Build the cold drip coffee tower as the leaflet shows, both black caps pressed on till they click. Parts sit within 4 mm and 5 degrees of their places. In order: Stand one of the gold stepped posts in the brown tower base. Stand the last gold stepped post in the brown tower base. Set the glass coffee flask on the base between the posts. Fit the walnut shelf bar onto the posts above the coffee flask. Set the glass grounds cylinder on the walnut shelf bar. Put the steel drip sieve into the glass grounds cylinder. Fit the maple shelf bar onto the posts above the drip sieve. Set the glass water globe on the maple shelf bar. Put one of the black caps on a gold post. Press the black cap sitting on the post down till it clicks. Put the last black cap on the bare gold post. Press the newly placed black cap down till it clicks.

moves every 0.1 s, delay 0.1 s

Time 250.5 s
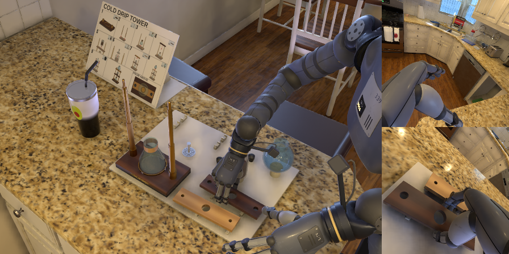C543 R532765462500600500440501420048t515516625i524578625m507578625r490541558l479540553e588720549 L528666363438559551566505574096t515512623i521394624m504394625r487393622l472396602e611708333

R500459500m499482495r500501499l500501499e486487505
R499453501
R499448501
R499446501r499501499l500501499
R498446501
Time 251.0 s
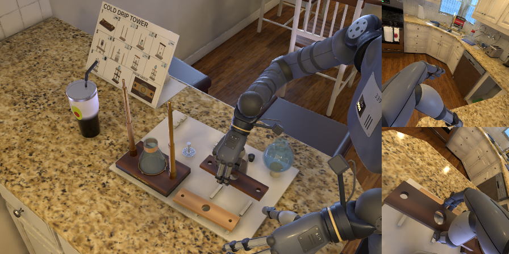C543 R532740462500600500440500420048t515516625i524578625m506578625r490542557l478541552e581713551 L528666363438559551566505574096t515512623i521394624m504394625r487393622l472396602e611708333

R497447502
R495447504
R493447506
R492447508
R490448510500500499500
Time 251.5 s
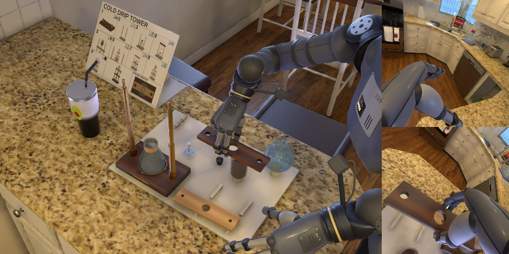C543 R529711464500600500440500420048t515516625i524578625m506578625r490543556l478542551e569702550 L528666363438559551566505575096t515512623i521394624m504394625r487393622l472396602e611708333

R487450512
R483452515
R479455519
R474461523
R470468528
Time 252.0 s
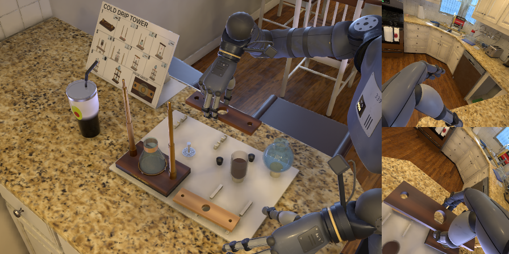C543 R520685473501600500440501420048t515516625i524578625m506578625r490543556l478542551e560687550 L528666363438559551566505575096t515512623i521394624m504394625r487393622l472396602e611708333

R466477532
R463486534
R460494535
R458498534
R457500530
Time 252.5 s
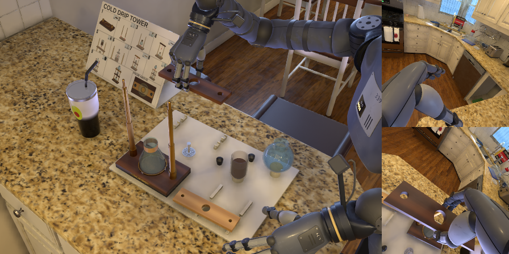C543 R498676493502600500440501420048t516516625i524578625m506578625r490543556l478542551e558676553 L528666363438559551566505575096t515512623i521394624m504394625r487393622l472396602e611708333

R456500526500500500500
R455500517
R457500507
R464500495
R472500486
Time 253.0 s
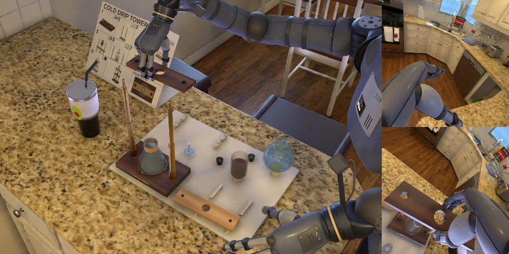C543 R477677501503600499440501420048t515516625i524578625m506578625r490543556l478542551e553669546 L528666363438559551566505575096t515512623i521394624m504394625r487393622l472396602e611708333

R481501483
R489504484
R494511489
R497515495
R499511498
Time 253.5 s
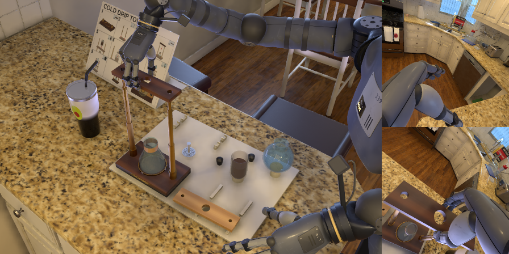C543 R469680494502600500440501420048t516516625i524578625m506578625r490543556l478542551e548665536 L528666363438559551566505575096t515512623i521394624m504394625r487393622l472396602e611708333

R500504500
hold
hold
hold
hold
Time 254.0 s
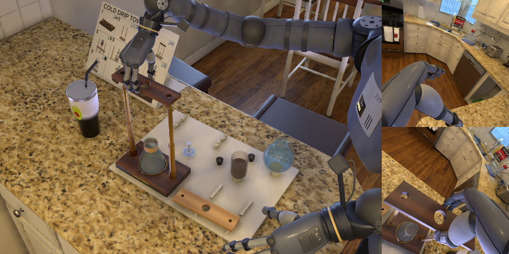C543 R469682494502600500440501420048t516516625i524578625m506578625r490543556l478542551e548667536 L528666363438559551566505574096t515512623i521394624m504394625r487393622l472396602e611708333

R500504500
R499508499499499499500
R499512499
R500514499500500499500
R501514500
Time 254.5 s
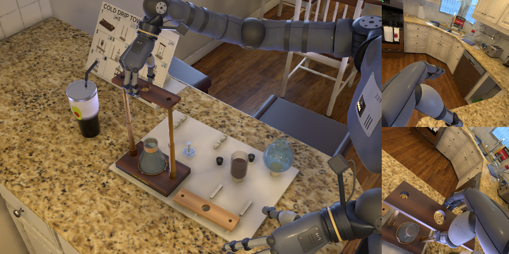C543 R469686493503600499441501419048t516516625i524578625m506578625r490543556l478542551e548669535 L528666363438559551566505574096t515512623i521394624m504394625r487393622l472396602e611708333

R501511501499500501500
R502508503493500505500
R503504505488500508500
R503504505491500506500
R501504502
